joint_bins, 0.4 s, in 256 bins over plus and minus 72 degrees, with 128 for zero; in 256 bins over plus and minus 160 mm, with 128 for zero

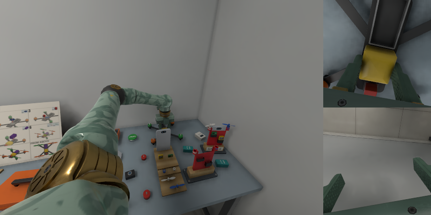R joints 149 81 -133 125 -117 107 -173, 398 -379 137, 0 0 -100, 0 100 0, 110. L joints -45 106 36 79 127 -82 -85, 466 572 43, 0 -1 -100, 96 -29 0, 45. Torso joints 236. Base. Head 60 26. Camera 157 80 501, 45 78 -44, 86 -50 0

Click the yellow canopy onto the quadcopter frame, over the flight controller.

128 128 128 128 128 128 128 255 137 119 126 138 122 121 134 81 128 128 128 128 128 128
